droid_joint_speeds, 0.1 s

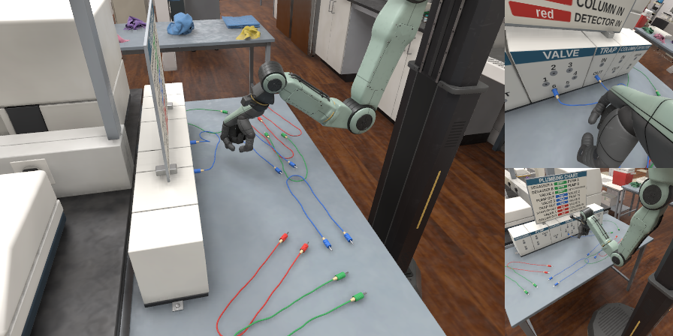R joints -8 7 118 -15 -103 59, 566 46 86, 4 32 -95, 61 -76 -23, 10, tips 22 36 128, 24 77 131, 8 53 90, -13 48 80. Torso joints 696. Base. Camera 685 953 680, -15 -80 -58, -98 18 0

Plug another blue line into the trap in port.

[0.53, -0.14, 0.21, 0.92, -0.15, -1.47, 0.92, 0.000, 0.000, 0.000, 0.000, 0.000, 0.000, 0.000, 0.000, 0.000, 0.000, 0.000, 0.000, 0.000, 0.000, 0.000, 0.00]
